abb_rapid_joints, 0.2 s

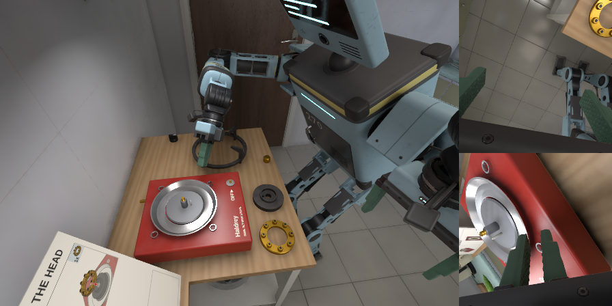R joints 125 30 -91 107 -108 55 -54, 559 1 958, 42 48 -76, -51 -57 -64, 14. L joints 50 102 12 128 120 -108 41, 308 405 1072, 0 0 -100, 0 -100 0, 110. Torso joints 363. Base. Camera 627 474 1415, -24 -71 -67, -94 33 -2
T_ROB_R: MoveAbsJ [124.5,30.1,-91.2,107.4,-108.1,55.4,-54.4], vmax, fine, tool0;
T_ROB_R: g_MoveTo 14.1;
T_ROB_L: MoveAbsJ [50.3,101.6,12.3,127.5,119.7,-107.6,41.5], vmax, fine, tool0;
T_ROB_L: g_MoveTo 110.0;
Set_torso [362.6];
Set_base [0.0,0.0,0.0];

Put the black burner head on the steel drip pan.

T_ROB_R: MoveAbsJ [125.1,31.1,-91.0,107.9,-106.7,56.4,-55.5], vmax, fine, tool0;
T_ROB_L: MoveAbsJ [53.9,98.2,10.1,129.0,118.7,-110.5,43.4], vmax, fine, tool0;
Set_base [-0.2,-0.1,0.0];
